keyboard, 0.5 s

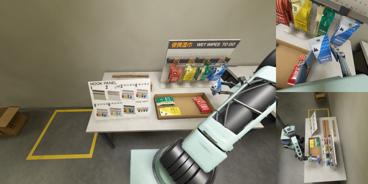R 597 528 519, -10 57 82, 79 -46 42, 68. Base. Camera 715, 0 75 66, 100 0 0

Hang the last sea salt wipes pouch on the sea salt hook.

> d62 r27 w39 i2 e20 j25 x1
